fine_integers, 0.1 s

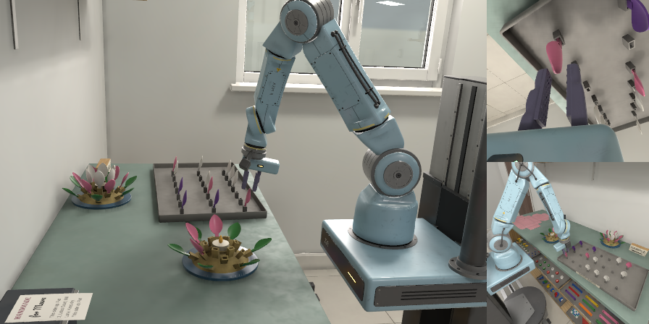R 369 -240 83, 16 -4 -99, 97 -17 16, 19. Base. Camera 581 1034 508, -15 -95 -27, -99 14 4
36867,-23977,8346,22978,19368,1456,1900,0,0,0

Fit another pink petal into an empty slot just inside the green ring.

36778,-23932,7046,22984,19367,1454,1900,-3,8,2
